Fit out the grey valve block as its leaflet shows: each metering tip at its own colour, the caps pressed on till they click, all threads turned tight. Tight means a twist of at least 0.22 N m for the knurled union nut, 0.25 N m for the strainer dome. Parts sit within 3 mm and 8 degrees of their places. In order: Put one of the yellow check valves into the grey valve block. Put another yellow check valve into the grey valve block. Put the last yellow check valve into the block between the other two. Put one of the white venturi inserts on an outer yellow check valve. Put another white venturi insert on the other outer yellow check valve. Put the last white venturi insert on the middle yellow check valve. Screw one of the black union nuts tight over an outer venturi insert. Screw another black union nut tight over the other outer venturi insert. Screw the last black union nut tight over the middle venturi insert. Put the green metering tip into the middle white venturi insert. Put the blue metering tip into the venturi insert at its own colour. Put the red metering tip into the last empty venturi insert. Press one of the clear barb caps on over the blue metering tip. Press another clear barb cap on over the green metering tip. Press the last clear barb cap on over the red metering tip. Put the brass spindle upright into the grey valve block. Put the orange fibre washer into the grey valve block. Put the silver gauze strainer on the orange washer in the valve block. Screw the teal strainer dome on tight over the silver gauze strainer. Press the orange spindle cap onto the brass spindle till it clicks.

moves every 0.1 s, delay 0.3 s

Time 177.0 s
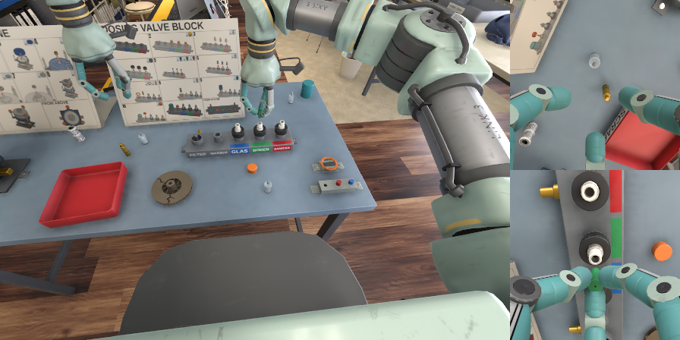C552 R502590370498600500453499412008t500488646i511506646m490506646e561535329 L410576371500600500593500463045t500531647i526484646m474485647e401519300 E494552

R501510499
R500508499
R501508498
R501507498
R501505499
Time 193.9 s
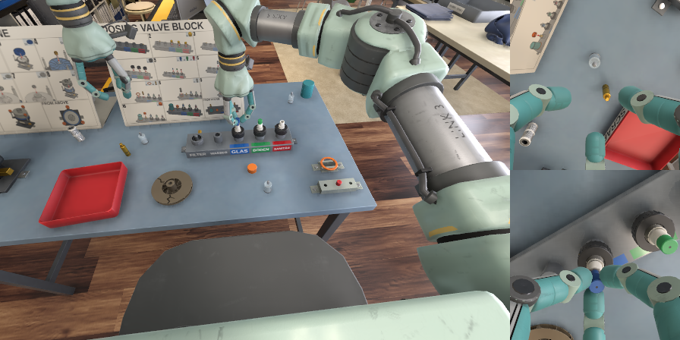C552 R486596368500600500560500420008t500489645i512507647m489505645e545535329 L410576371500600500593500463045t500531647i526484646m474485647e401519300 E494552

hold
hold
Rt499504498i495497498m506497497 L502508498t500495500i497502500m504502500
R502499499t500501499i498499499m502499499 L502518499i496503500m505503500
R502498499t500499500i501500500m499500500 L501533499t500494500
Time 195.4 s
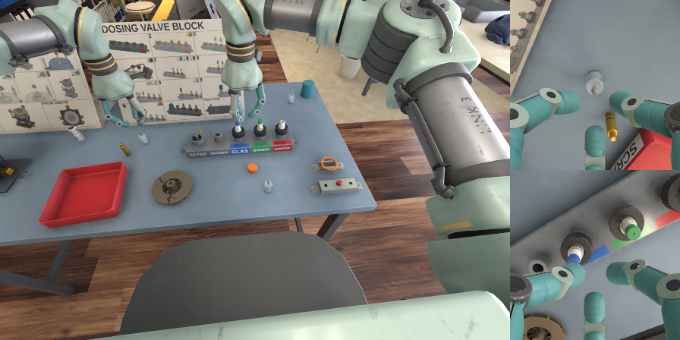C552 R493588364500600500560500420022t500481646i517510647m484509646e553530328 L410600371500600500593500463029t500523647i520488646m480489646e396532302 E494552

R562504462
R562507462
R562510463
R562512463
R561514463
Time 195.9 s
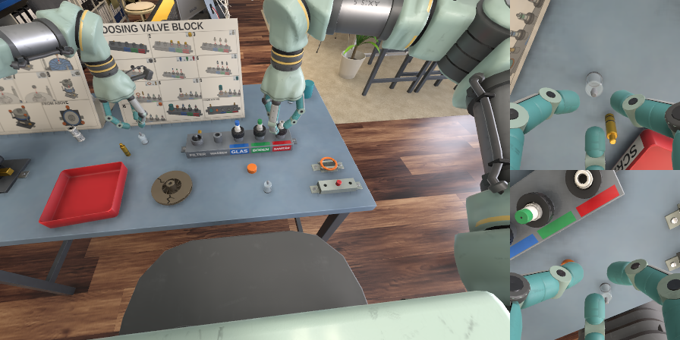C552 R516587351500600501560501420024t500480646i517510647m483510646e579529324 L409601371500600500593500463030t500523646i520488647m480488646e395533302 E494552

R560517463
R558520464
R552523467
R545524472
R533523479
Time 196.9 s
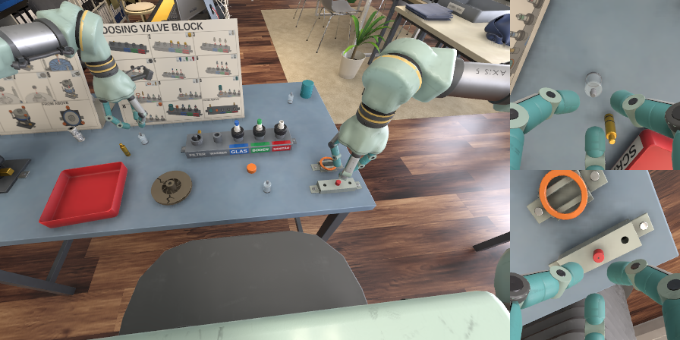C552 R555602328500600500560500420024t500480646i517510647m483510646e619540301 L409601371500600500593500463030t500523646i520488647m480488646e395533302 E494552

hold
hold
hold
R499499500
R498499500 L499498499
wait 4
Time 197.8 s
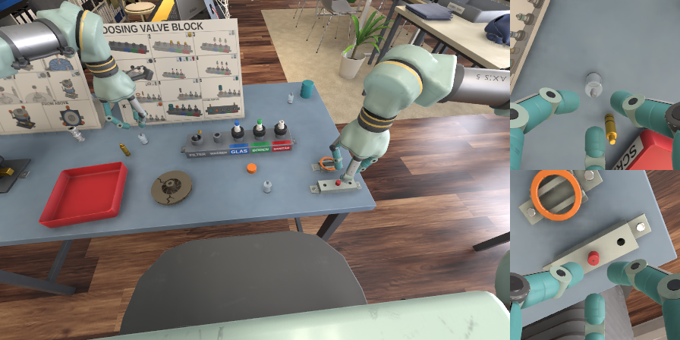C552 R555603328500600500560500420024t500480646i517510647m483510646e620541300 L409601371500600500593500463030t500523646i520488647m480488646e395533302 E494552

R499504499 L499506498500495500500
R499511499 L499515497500491500500
R499518499 L498526497500491500500
R500523499 L499532498
R500522498 L499530499
R500519498 L500525499
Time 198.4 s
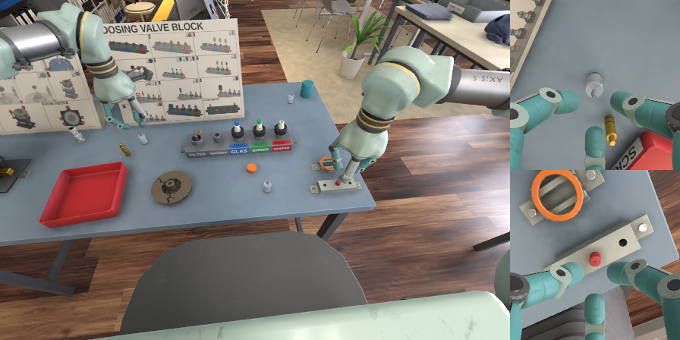C552 R555604328500600500560500420024t500480646i517510647m483510646e620541301 L409602371500600500594500466030t500523646i520488647m480488646e395534302 E494552

R500514499 L500518498
R500509499 L500512498
R500505499 L500506498
hold
hold
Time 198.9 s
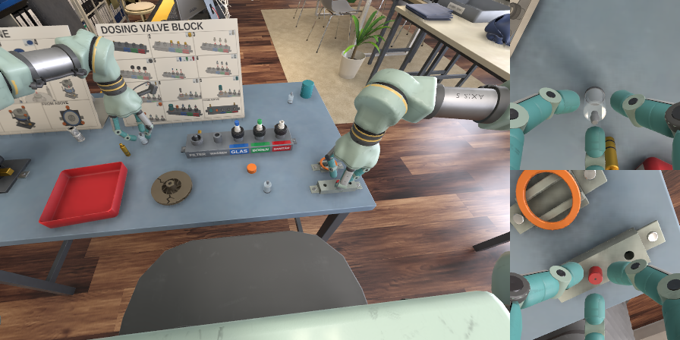C552 R555612328500600500560500420024t500480646i517510647m483510646e620546301 L409613371500600500596500471030t500523646i520488647m480488646e395540303 E494552

hold
hold
R500500499t500505500i496497500m504498500
hold
Rt500505500i496497500
Rt500505500i495498500m504498500
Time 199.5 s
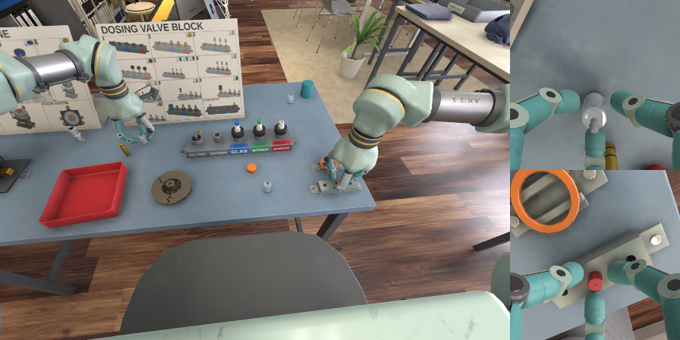C552 R555614328500600500560500420024t500480646i517510647m483510646e620547302 L409615371500600500596500471030t500523646i520488647m480488646e394541303 E494552

Rt500504500i495498500m504498500
Rt500503500m504498500
R499499498t500503498i495497497m504498497
Rt500507496i491494494m509495494
Rt500510494i487492491m512493492
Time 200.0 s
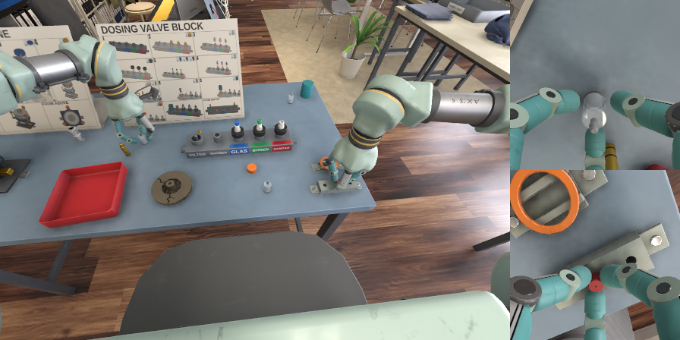C552 R555614328500600500560500420010t500488647i512507647m488507647e620547302 L409615371500600500596500471030t500523646i520488647m480488646e394541303 E494552

Rt500509495i487493492
R500495499
R500491499
R500485499
R499480500
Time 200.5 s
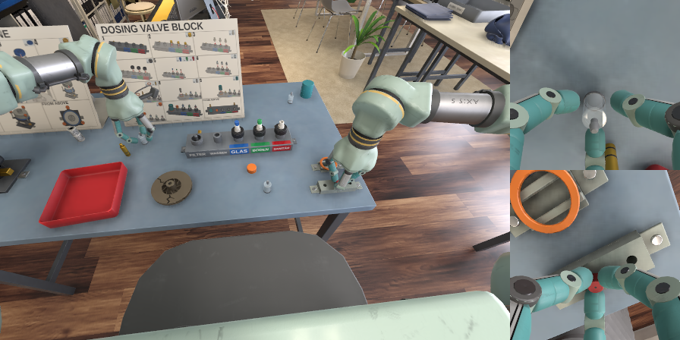C552 R555614328500600500560500420008t500489646i510506646m489506645e620547302 L409615371500600500596500471030t500523646i520488647m480488646e394541303 E494552

R494473506
R487466515
R477462527
R468461537
R462463545
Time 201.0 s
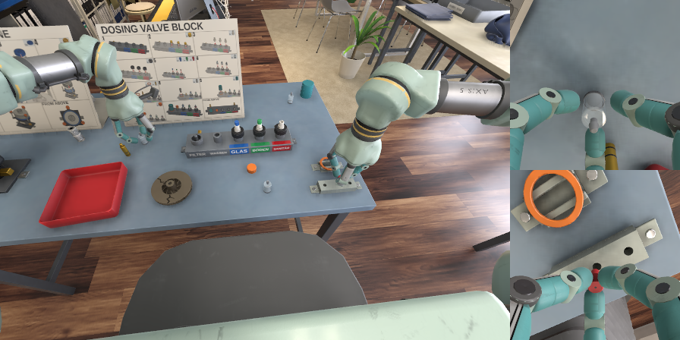C552 R554608329500600500560500420008t500489646i510506646m489506645e620544302 L409615371500600500596500471030t500523646i520488647m480488646e394541303 E494552

R459466548
R457470550
R456472551 L500499498
R456476552
R456480551
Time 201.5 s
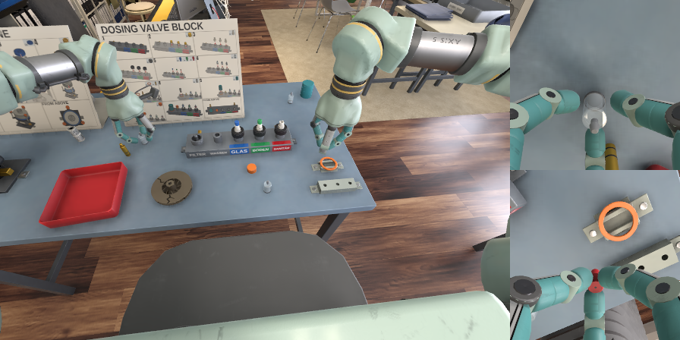C552 R542594344500600499560499420008t500489646i510506646m489506645e607536312 L409615371500600500596500471030t500523646i520488647m480488646e394541303 E494552

R459487548
R463494543
R473502532
R482508521
R491508511
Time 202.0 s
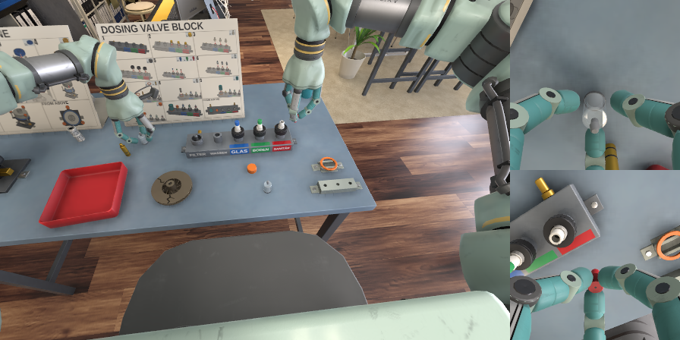C552 R525587364500600499560499420008t500489646i510506646m489506645e585530322 L409615371500600500596500471030t500523646i520488647m480488646e394541303 E494552

hold
hold
hold
hold
R501504499
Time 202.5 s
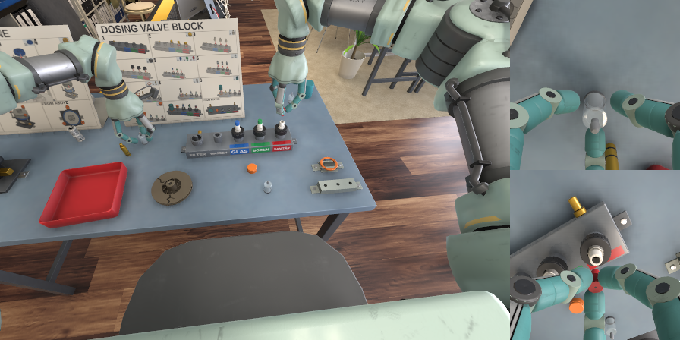C552 R519589372500600500560500420008t500489646i510506646m489506645e573531326 L409615371500600500596500471030t500523646i520488647m480488646e394541303 E494552

R502509499
R502513499
R502513499
R501512499
R501510499
R501509498
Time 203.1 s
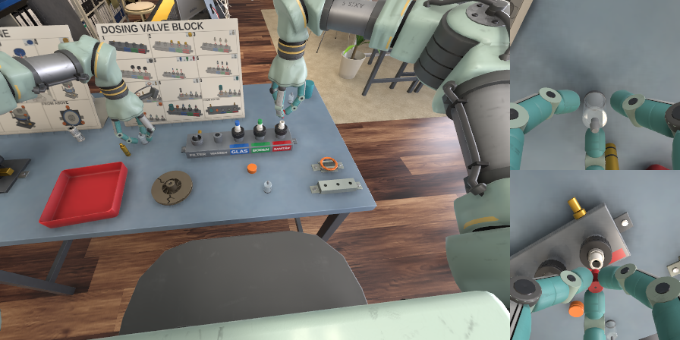C552 R519591372500600500560500420008t500489646i510506646m489506645e573532326 L409615371500600500596500471030t500523646i520488647m480488646e394541303 E494552

R501508498
R501507498
R501505499
R500503499
hold
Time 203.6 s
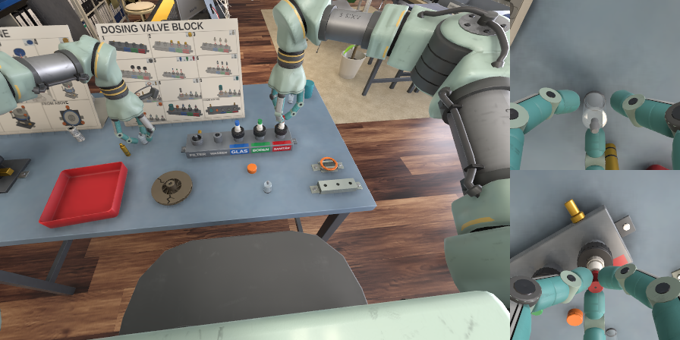C552 R519596372500600500560500420008t500489646i510506646m489506645e574535327 L409615371500600500596500471030t500523646i520488647m480488646e394541303 E494552

hold
hold
hold
hold
R501499499t500506497i491495495m509496495 Lt500496500i497502500m503502500
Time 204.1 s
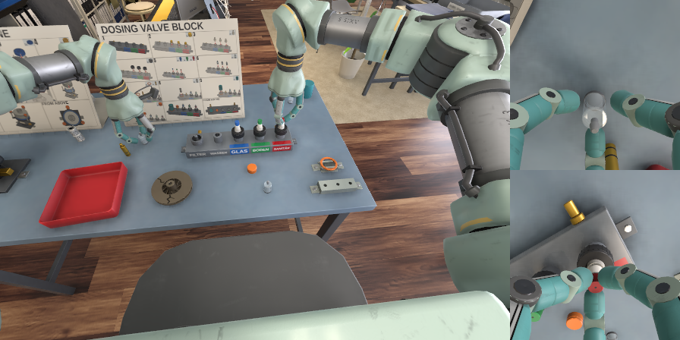C552 R519597372500600500560500420007t500489645i510506646m489506645e574536327 L409615371500600500596500471030t500523646i520488647m480488646e394541303 E494552

R501498499t500502499i497498499m503499499 L500499499t500489500i491505500m509505500
Rt500499500i501500500m499500500 Lt500497499i496503498m504502498
R501496499t500498500i502501500m498501500 Lt500498500i498501500m502501500
R501491499t500497500i503502500m497502500 L501499498t500498499i497502499m502501499
R502484497t500496500i503502500m497502500 Lt500492498i492505497m508505497
R511476491t500492500i507504500m494504500 Lt500489496i487507494m513507494
R523471482501501500500t500492500 L500497498t500489495i486508493m514508493
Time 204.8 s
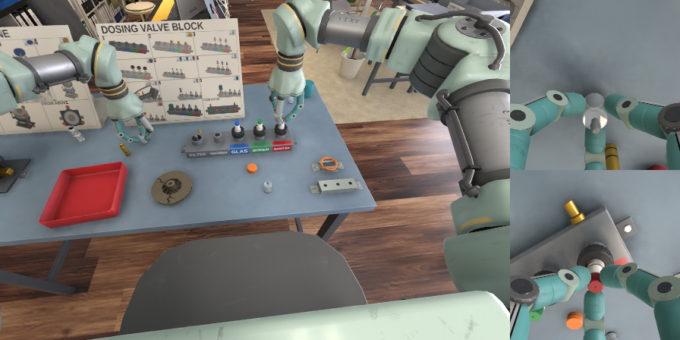C552 R519597372500600500560500420012t500487646i512507646m487507646e574536327 L409615371500600500596500471019t500517646i515491646m484491646e395541303 E494552

R538475472t500494501m496503501 L501491498
R547484464500502500500 L503483498
R550493463500502500500 L512473498
R547499465i501501500 L523467498i486506492
R538502472499502500500 L538463497
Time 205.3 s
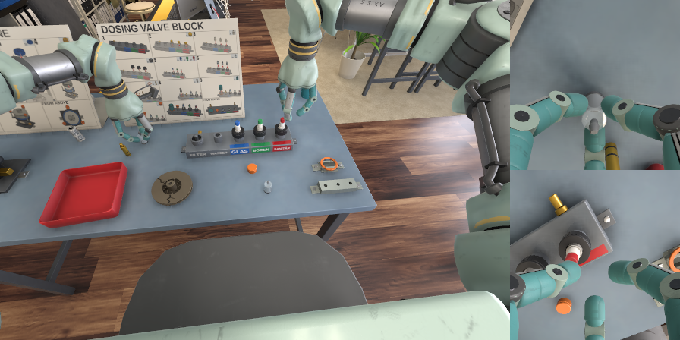C552 R526589367500600501559501419029t500477646i519511646m481511646e581531324 L409615371500600500596500471015t500514646i514493646m486492646e395541302 E494552

R528503478 L549463496
R517501486 L557464496
L562466496
R503499497500500500500 L564469495
L565470495
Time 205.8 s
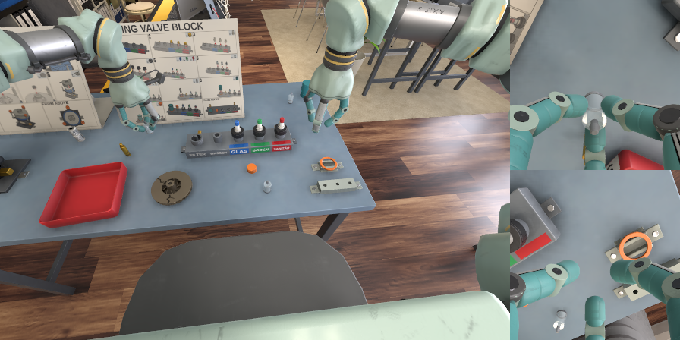C552 R541589356500600500557500418030t500477647i520512646m480511647e599531316 L420602371500600500596500471014t500514646i513492646m486492646e397534303 E494552

L566472495
L567473495
L568475495
L568477495
L568479495
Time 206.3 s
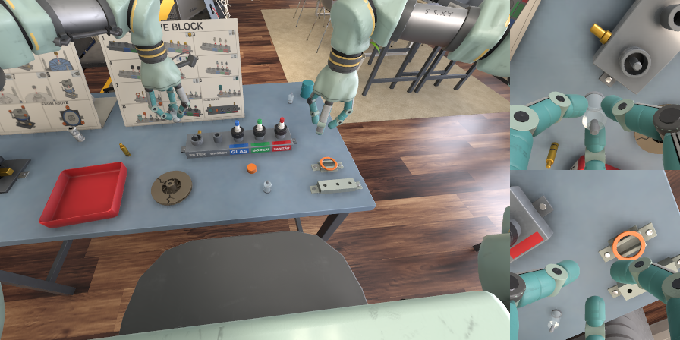C552 R543589355500600500557500418030t500477647i520512646m480511647e601531314 L445591370500600500596500471014t500514646i513492646m486492646e409526307 E494552

L568482495
L564487495
L557493495
L543501496
L528506496
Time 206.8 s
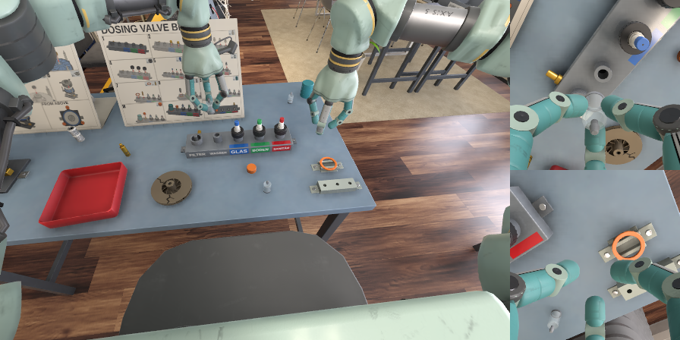C552 R543589355500600500557500418030t500477647i520512646m480511647e601531314 L471583369500600500596500471014t500514646i513492646m486492646e426521312 E494552

L515506497
hold
hold
hold
hold
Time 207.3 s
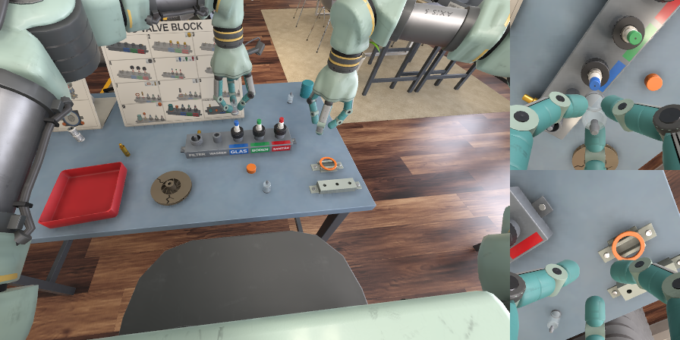C552 R543589355500600500557500418030t500477647i520512646m480511647e601531314 L486584368500600500596500471014t500514646i513492646m486492646e439522314 E494552

L499506499
L499513499
L498518499
L498518499
L499516499500500500500i487506494
L499513498
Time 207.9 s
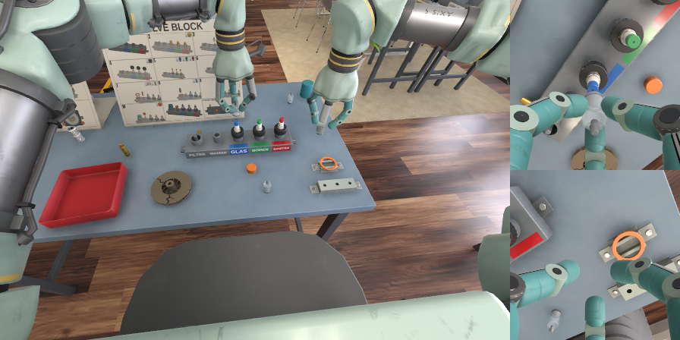C552 R543589355500600500557500418030t500477647i520512646m480511647e601531314 L486585368500600500596500471014t500514646i513492646m486492646e439523314 E494552

L499512498
L499510498
L499508498
L499506498
hold
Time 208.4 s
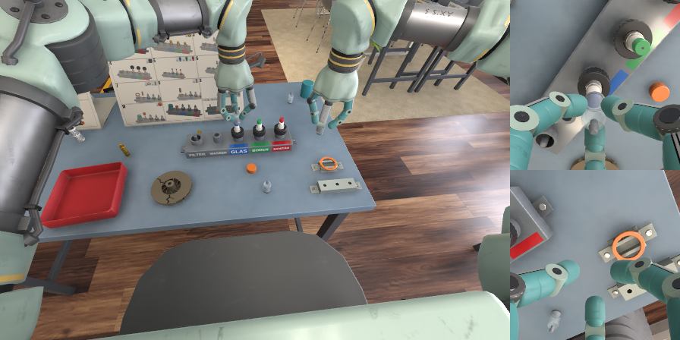C552 R543589355500600500557500418030t500477647i520512646m480511647e601531314 L486592368500600500596500471015t500514646i514492646m486492646e439527315 E494552

hold
hold
L499498499
L498495499
hold
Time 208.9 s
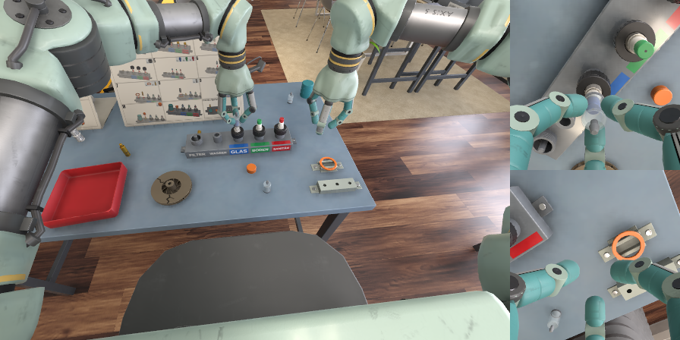C552 R543589355500600500557500418030t500477647i520512646m480511647e601531315 L486594368500600500596500471015t500514646i513492646m486492646e438528316 E494552

hold
L499499498
L499501498
L499503498
L499504498
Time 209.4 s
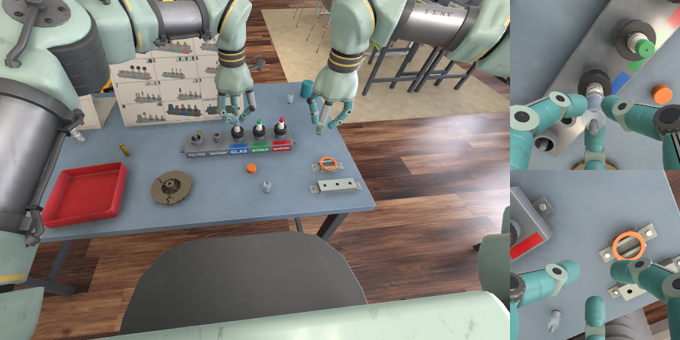C552 R543589355500600500557500418030t500477647i520512646m480511647e601531314 L486593368500600500596500471015t500514646i514492646m486492646e439527316 E494552

Lt500491496i486506493m514507493
hold
hold
L499498498
L498495498
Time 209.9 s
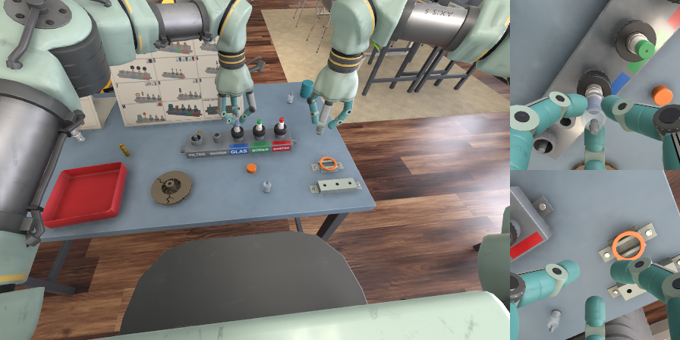C552 R543589355500600500557500418030t500477647i520512646m480511647e601531314 L486594368500600500596500471014t500514646i514492646m486492646e438528316 E494552

hold
hold
L499499498
L499501498
L499503499
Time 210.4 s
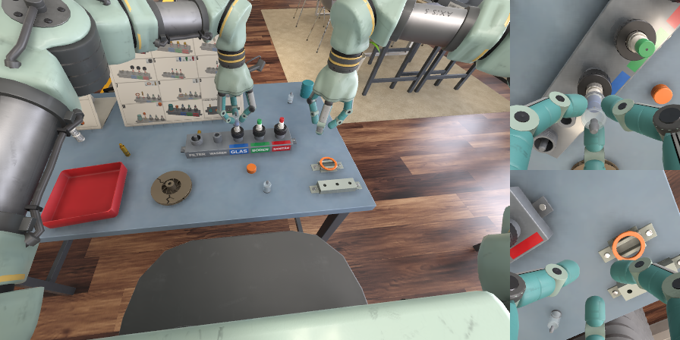C552 R543589355500600500557500418030t500477647i520512646m480511647e601531314 L486593368500600500596500471015t500515646i514492646m486491646e438528316 E494552

L499503499
L499502499
hold
hold
hold
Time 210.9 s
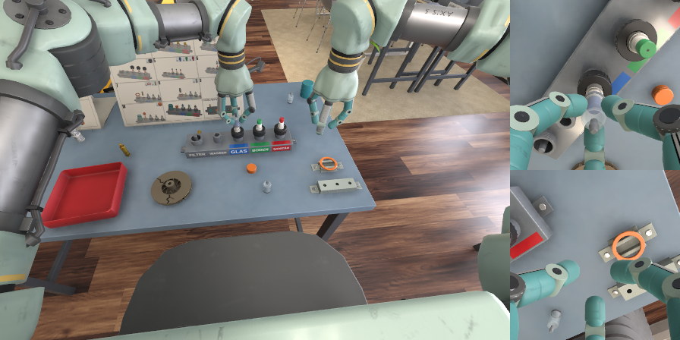C552 R543589355500600500557500418030t500477647i520512646m480511647e601531314 L486594368500600500596500471015t500515646i514492646m486491646e438528316 E494552

L499499498
hold
hold
L498499498
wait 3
L499503498t500488494i482508490m516510491
L499508498t500481489i473514481m525515482
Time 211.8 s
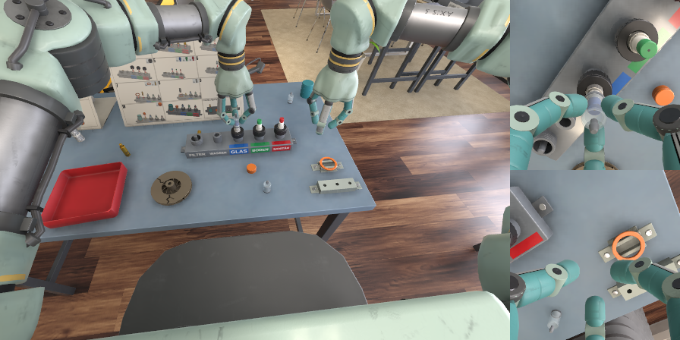C552 R543589355500600500557500418030t500477647i520512646m480511647e601531314 L486595368500600500596500471015t500515646i514492646m486491646e438528316 E494552

L499512498t500477486i469516476m529518477
L499513499m530517477
L499513499t500477486i470516476
L499515498
L499515499
L499514499t500477486i472517478
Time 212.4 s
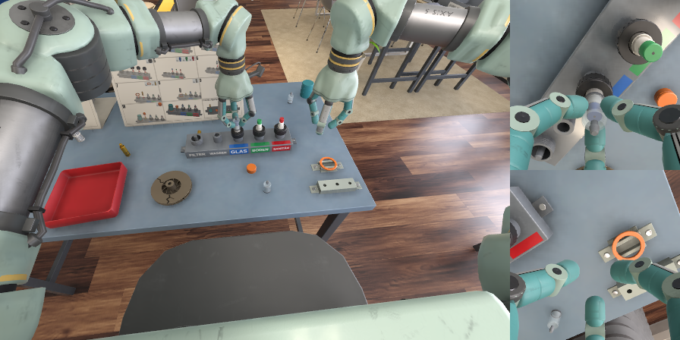C552 R543589355500600500557500418030t500477647i520512646m480511647e601531314 L486597368500600500596500471013t500514645i512492645m487492645e438530316 E494552

L498508499
L498503498
L498499499
L499497499
L499497498
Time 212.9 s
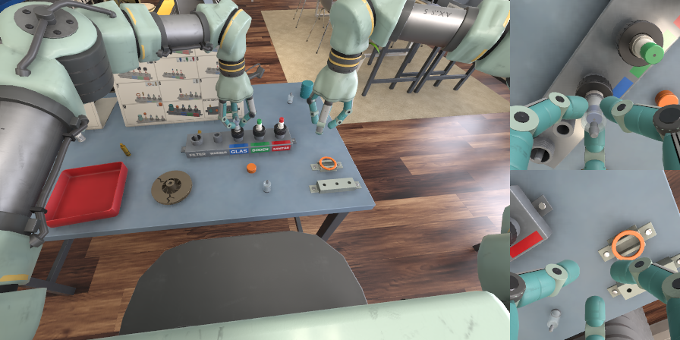C552 R543589355500600500557500418030t500477647i520512646m480511647e600531315 L486598369500600501596500471013t500513645i512492645m487492645e438531317 E494552

L499497498
hold
hold
hold
hold
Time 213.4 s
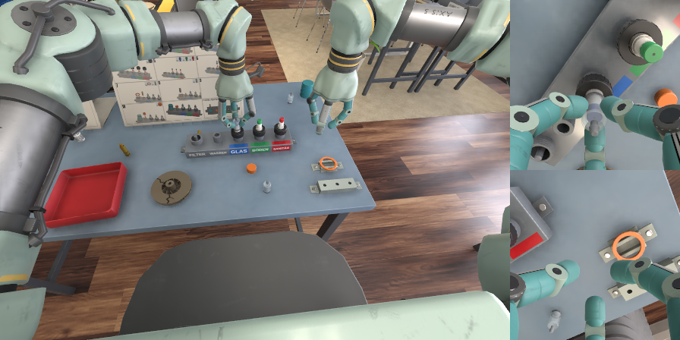C552 R543589355500600500557500418030t500477647i520512646m480511647e601531314 L486598368500600500596500471013t500514645i512492645m487492645e438530316 E494552

L499496499
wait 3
R492499492 L499497499t500488494i484509491m516510491
R483499485 Lt500499500i499500500m501500500
R469500474 L499498498t500501500i501499500m499499500
R458502466 Lt500502499i502499499m498499499
R449504459 Lt500503499i503499499m498499499
R444506455 L498498498t500506500i504498500m496498500
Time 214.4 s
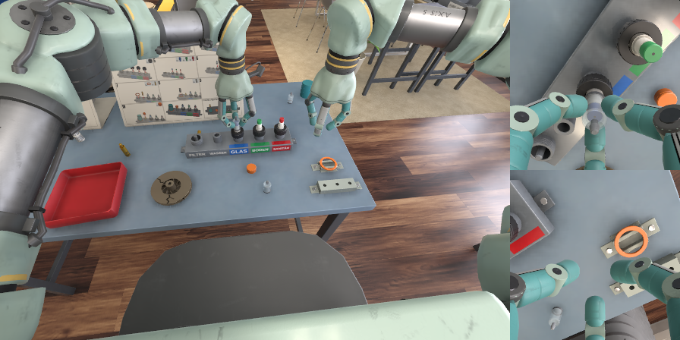C552 R540589352500600500557500418030t500477647i520512646m480511647e600531315 L486597368500600500596500471016t500515646i514492646m485491647e438530316 E494552

R441508453 L498491498i504498501
R442512453 L499482498t500504501i503498501
R447516456 L499472499i502499501
R454520462 L498466498500499500500
R467521472 L485466498500496500500t500501500i501500500
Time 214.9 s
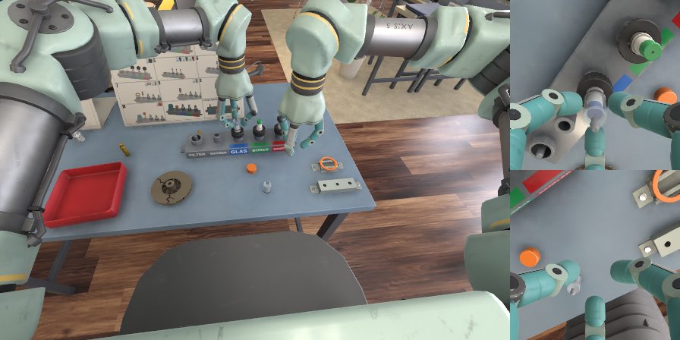C552 R521591337500600501557500418030t500477647i520512646m480511647e590532320 L486596368500600500596500471027t500522646i518489646m481489646e438529316 E494552

R479520482 L470471498500491500500
R489514490 L452484499500487500500
L440496499500485500500
L438507500499485500500
L442512499500486500500
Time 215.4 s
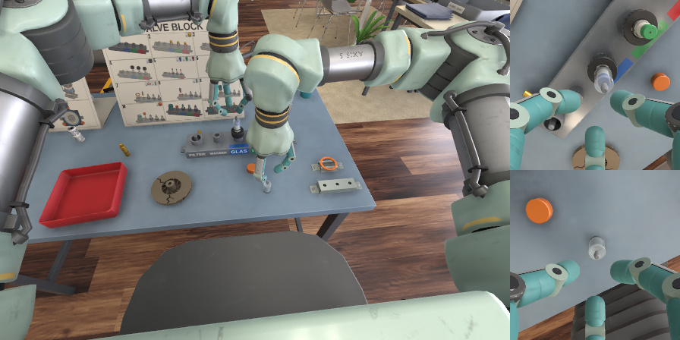C552 R506599325500600500557500418030t500477647i520512646m480511647e576538327 L481585368500600500597500476030t500523646i520489647m480489646e436523314 E494552

L454512499500489500500
L467510499500492500500
L481505498
hold
L497500498
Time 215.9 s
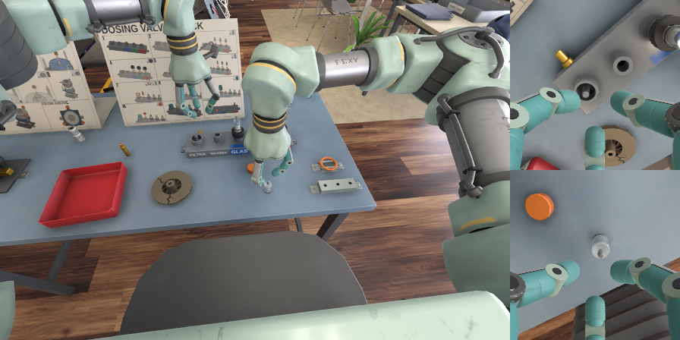C552 R506601325500600500557500418030t500477647i520512646m480511647e576539327 L460587368500600500600500494030t500523646i520489647m480489646e420523311 E494552

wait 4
L500499499
L501500499
hold
hold
hold
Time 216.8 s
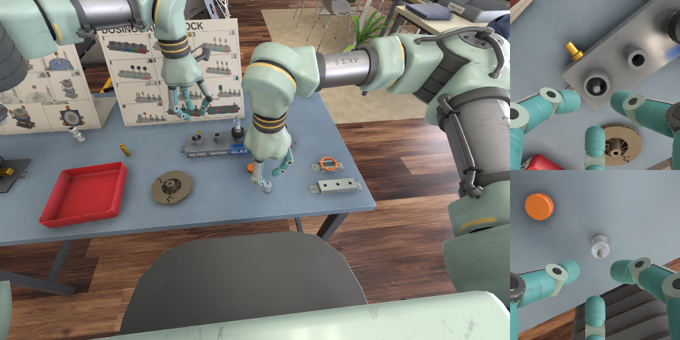C552 R506601325500600500557500418030t500477647i520512646m480511647e575539327 L456589368500600499600500497030t500523646i520489647m480489646e416524310 E494552

R504507501
R508515503499500500500
R508525503
R505531502
R502530500
R501525499
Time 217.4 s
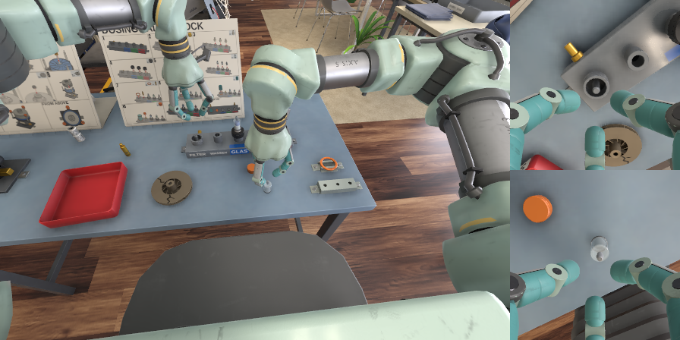C552 R506602325500600500557500418030t500477647i520512646m480511647e576541327 L456589368500600499600500497030t500523646i520489647m480489646e417524310 E494552

R500518499
R500512499
R500507499
hold
hold
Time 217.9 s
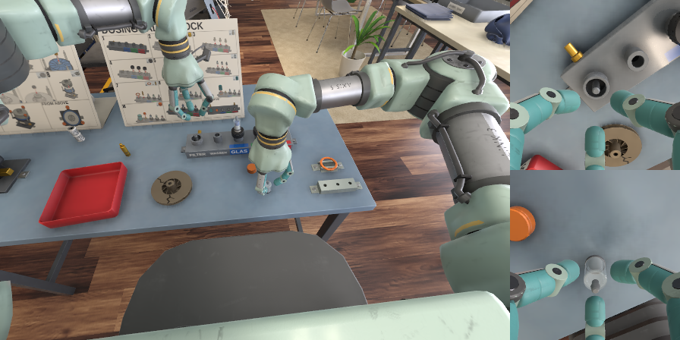C552 R508613326500600499557499418030t500477647i520512646m480511647e577548327 L456589368500600499600500497030t500523646i520489647m480489646e417524310 E494552

hold
hold
Rt500509500i493496500m507496500 L508497500t500499500i498501500m502501500
Rt500502499i498499499m502499499 L517495502t500495498i493504497m506504497
R500500499t500506498i493496498m507496497 L530492504t500499500i498501500m501501500
R501500499t500505500i496498500m504497500 L541489506t500496499i494503498m505503498
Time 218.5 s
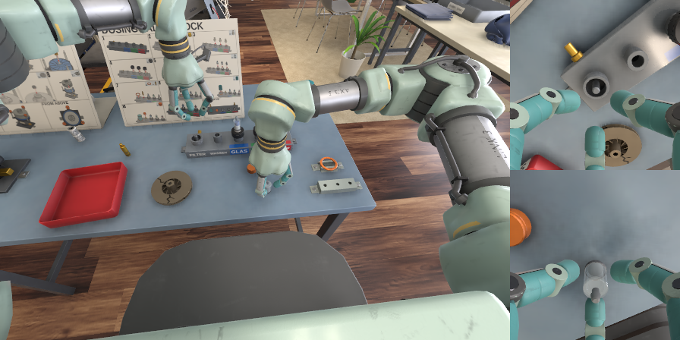C552 R508615326500600499557499418030t500477647i520512646m480511647e577549327 L456589368500600499600500497030t500523646i520489647m480489646e417524310 E494552

Rt500503501i498499501m502499501 L550487508t500501501i501500501m499499501
Rt500499500m500501500 L555485509t500496499i495503498m505503498
Rt500503497i495497496m506497496 L554486509t500501501i503498502m497498502
R500498499t500508496i490494494m511494494 L549487507
R500492499t500509495i489493493m511493493 L539490505
